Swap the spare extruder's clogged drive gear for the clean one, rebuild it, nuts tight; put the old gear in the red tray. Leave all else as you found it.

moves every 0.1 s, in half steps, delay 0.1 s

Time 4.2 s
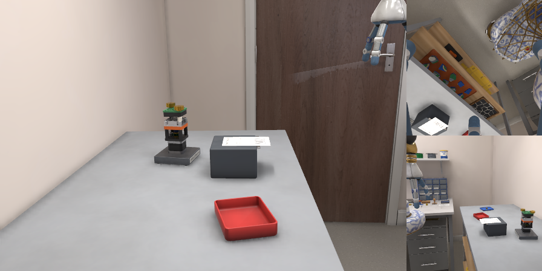C515 R621521499500600500525500403142t500418647i571541647m429541647e683452447

hold
B502497500
B508489500
B517478500
B525467501
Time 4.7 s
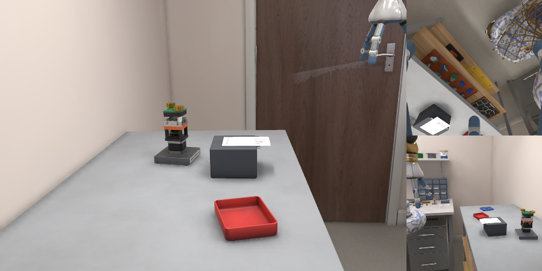C515 R618520502499600500525500403142t500418647i571541647m429541647e682452449

B531459501
B535454501
B537451501
B537451501
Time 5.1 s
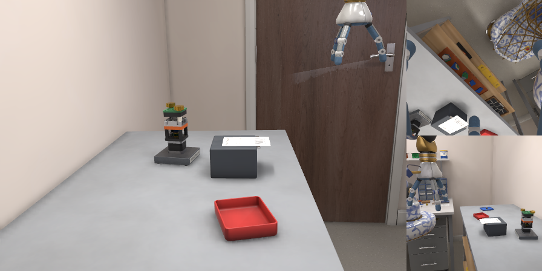C515 R597520517500600500525500403142t500418647i571541647m429541647e660452466

B535453501
B530459501
B524467500
B517477500
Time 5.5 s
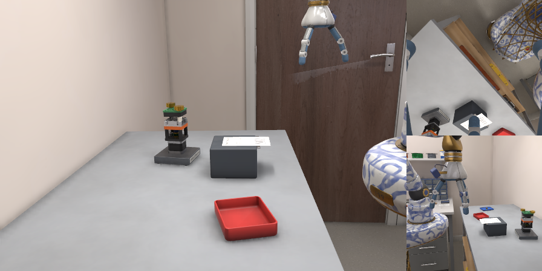C515 R580521531500600500526500403142t500418647i571541647m429541647e642452480

B509488500
hold
hold
hold
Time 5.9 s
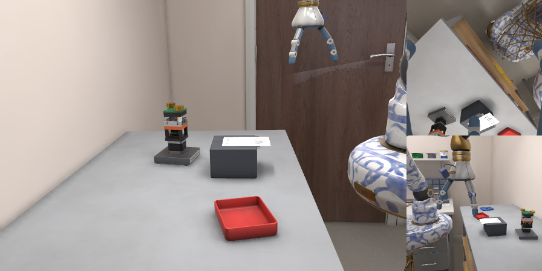C515 R577521534500600500526500403142t500418647i571541647m429541647e639452482

hold
R498500494500508500500t500503500i497499500m503499500
R496500487500520500500t500509500i493496500m507496500
R491500476500536500500t500512500i490494500m510494500
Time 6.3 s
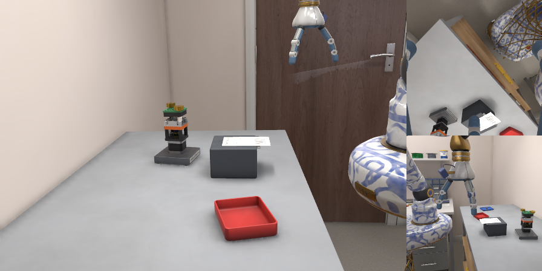C515 R576521532500600500519500402139t500422647i567539647m433539647e639451480

R487502464500552500500t500510500i491494500m509494500
R482502451500572500500t500507500i491495500m509495500
R479502442500586500500t500506500i491495500m509495500
R478502438500592500500t500505500i491495500m509495500e444456414
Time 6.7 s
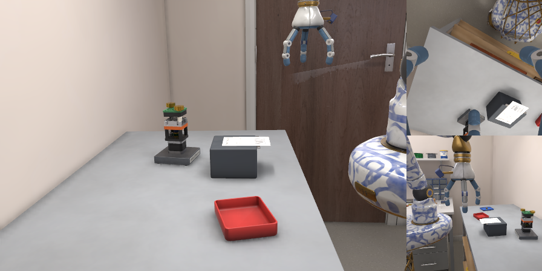C515 R574521524500600500477500403116t500433647i557533647m443533647e635446473

R478504438500594500500t500506500i491495500m509495500
R477504436498596501500t500507500i491495500m509495500
R477506436498596501500t500508500i491494500m509495500
R474504439498596501500t500508500i490494500m510494500
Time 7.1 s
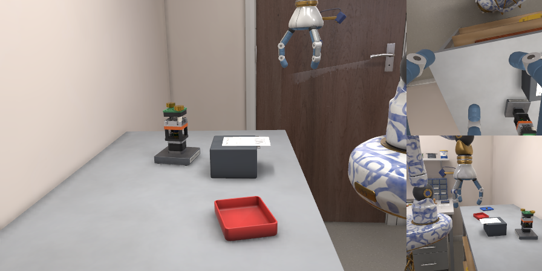C515 R568522509500600500415500448090t500443647i544526647m456526647e623437452

R469504442498596501500t500508500i490494500m510494500
R460504447498596501500t500508500i489494500m510494500
R453504453500598500500t500508500i489494500m511494500
R445504462500596500500t500511499i489494499m511494499
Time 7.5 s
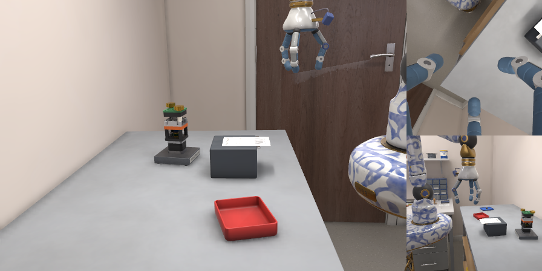C515 R560522497501600500401501517065t500453647i532518647m468519647e620437448

R439504468501594502500t500512499i489494499m511494499
R431504476501592502500t500512500i495497500m505497500
R424506483499590502500t500512500i496497500m504497500
R418506489499588502500t500511500
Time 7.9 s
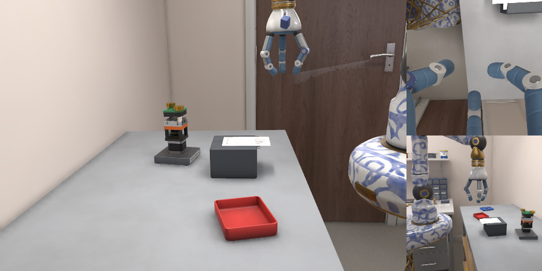C515 R546523492501600500435500576041t500468647i523513647m477513647e607436445

R417506493501586502500t500502499i494496498m506496498
R417506495501584502500t500501500i499500500m501500500
R417506495501584502500t500502500i498499500m502499500
R415504494501584502500t500508498i493497497m507496497
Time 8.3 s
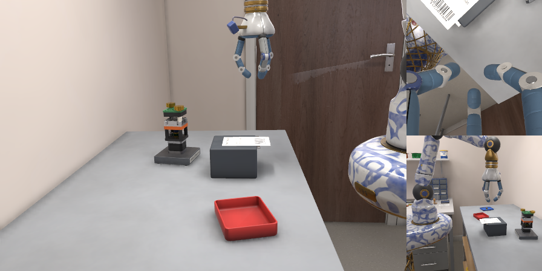C515 R528525490500600500492500600033t500473646i520511646m480512646e588440441

R415504494500584500500t500503500i501501500m499501500e414534477
R417506493501584502500t500500501i503502501m497502501e416540477
R417506495502586501500e421544479
R417506495502584501500
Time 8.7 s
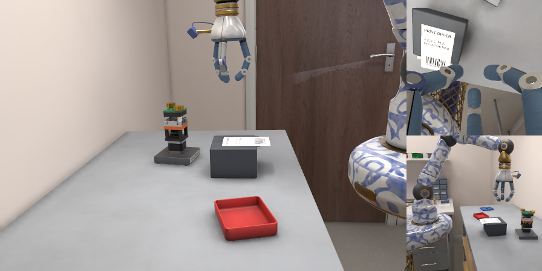C515 R510526488501600500553500585032t500476647i520512646m479512646e570449436

R415506494501584502500
R417508493501584502500
R421510494501584502500
R428514496501582502500
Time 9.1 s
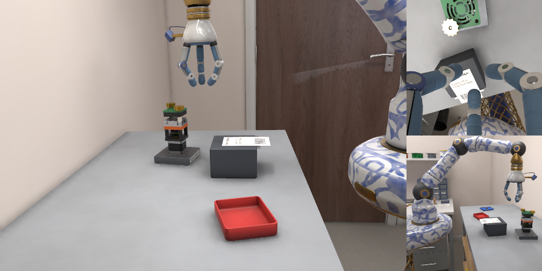C515 R492528487501600500592500538033t500475647i521512646m479512646e554461435

R436520496500578500500
R451528497500568500500
R466532497501558502500
R483528499501540502500
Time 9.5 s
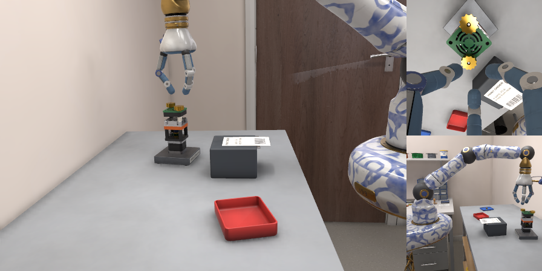C515 R481533486500600500599499488033t500475647i521512646m479512646e545471437

R496520499501522502500
R500510500500510500500
hold
hold
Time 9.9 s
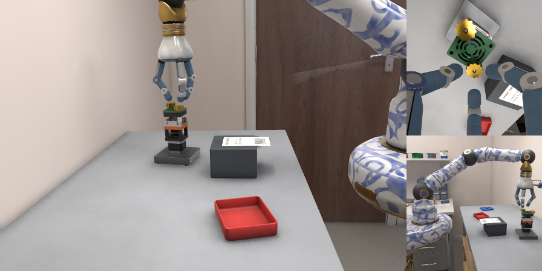C515 R480536486500600500597500477033t500475647i521512646m479512646e544472437

R500500500501508502500
R500502500502518501500
R502508499502526499500
R501514498500532500500
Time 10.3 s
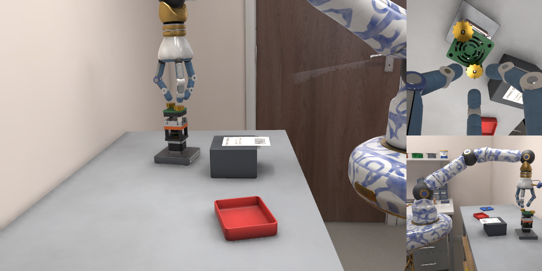C515 R481537486500600500594500466033t500475647i521512646m479512646e544473435

R499518498500532500500
R500520500500526500500
R500520500500520500500
R500516500500516500500
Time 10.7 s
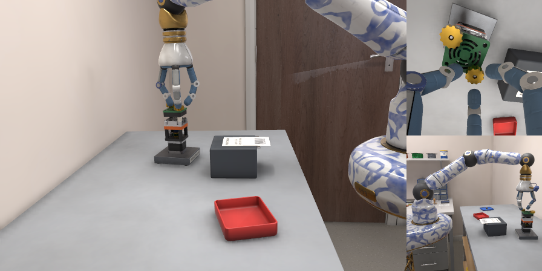C515 R481541486500600500585500448033t500475647i521512646m479512646e543474434

R500508500
hold
R500498500500500500500
hold
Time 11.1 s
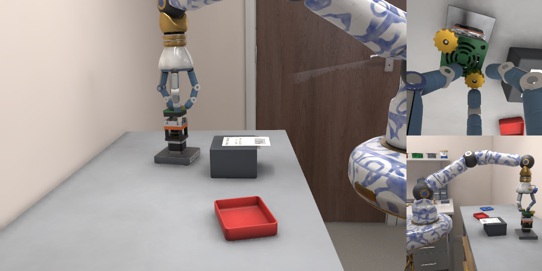C515 R480542486500600500583500445033t500475647i521512646m479512646e543475434

Rt500503500i498499500m502499500
Rt500505500i496497500m504498500
Rt500505500
Rt500505500i496497500m504497500
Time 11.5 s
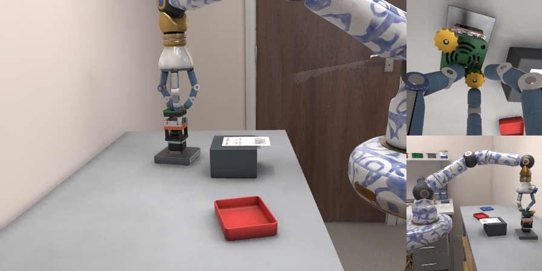C515 R480542486500600500583500445025t500480647i518510647m482511647e543475434

R502500499500498500500t500505500i496498500m504497500
Rt500505500i499500500m504497500
R500500500500496500500t500503499i497499499m502499499
R500500500500490500500t500507496i492496496m507497496
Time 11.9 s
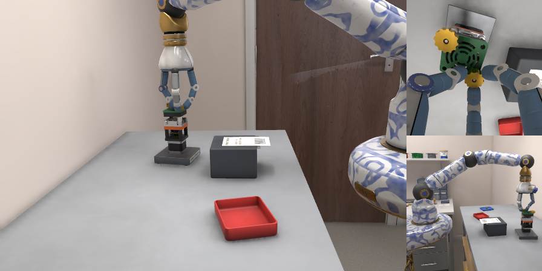C515 R481542486500600500584500446021t500482648i517510647m484509647e543475434

R500500500500482500500t500511494i487492493m512494493
R500500500500470500500t500510495
R502500499500458500500
R502498499500444500500m512494494e503494503
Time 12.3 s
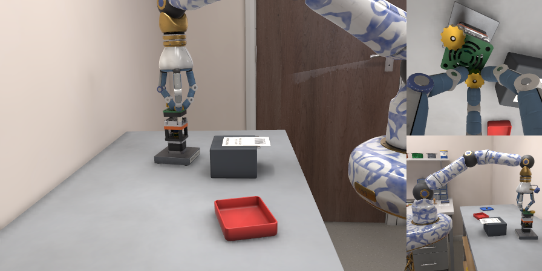C515 R480542486500600500594500465019t500483646i515509646m484508646e544474435

R500498500498432501500
R500498500498418501500t500511495i488491493m514494493
R502498499500406500500
R502498499500396500500
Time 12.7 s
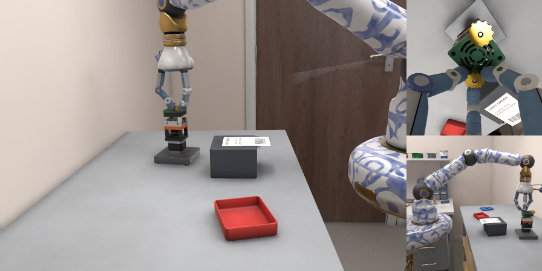C515 R480542486500600500597500524019t500483646i515509646m484508646e545472437

R500498500500390500500
R500498500498386501500
R502498499498384501500
R501498502498384501500
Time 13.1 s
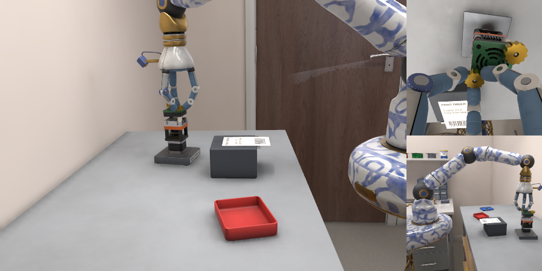C515 R481542485500600500548500588019t500483646i515509646m485508646e547468441

R501498502501386502500e508490512
R500498500501386502500
R500498500500384500500
R501498502498384501500
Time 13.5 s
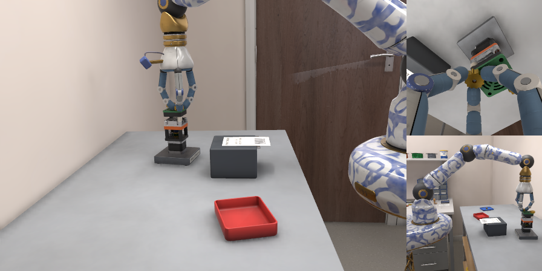C515 R481542485500600501465499594019t500483646i515509646m484508646e549466444

R500498500498386501500
R500500500500386500500
R500500500500384500500
R500498500498384501500
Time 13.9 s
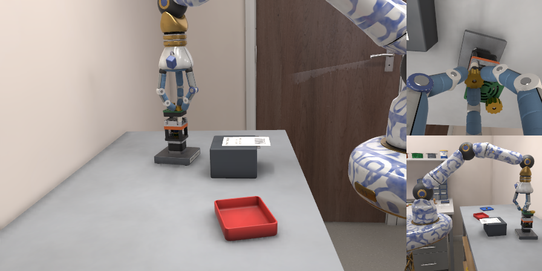C515 R481542486500600501407500536019t500483646i515509646m484508646e551464449

R500498500498386501500
R500498500500386500500
R500498500500384500500
R500498500498386501500m514495494
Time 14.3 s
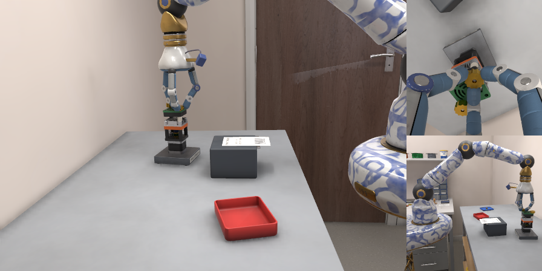C515 R481542486500600501412500453019t500483646i515509646m484508646e553464454

R500498500498386501500
R500498500499384502500
R500500500499384502500
R502500499500386500500e506498513
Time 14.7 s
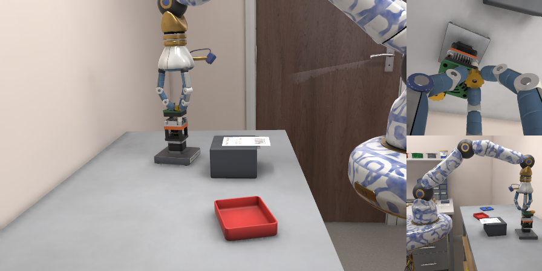C515 R480542486500600500477500403019t500483646i516509646m485509646e555463459

R502498499500386500500
R502498499498384501500
R502500499498386501500
R502500499501396502500
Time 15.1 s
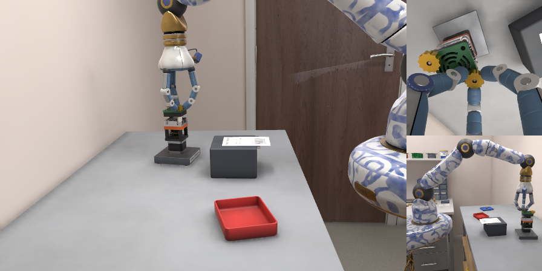C515 R480542486500600500558500418019t500483646i515509646m485509646e556463462

R502498499501408502500
R502498499498430501500
R502500499500452500500
R502500499500474500500
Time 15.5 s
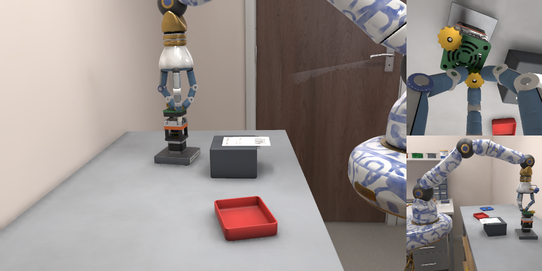C515 R480542486500600500591500459019t500483646i516508646m485509646e557463465

hold
hold
Rt500508497i491494496m511495495
R502498499500502500500t500503499i497498499m504498499
R502498501500508500500t500499500i501500500m499500500
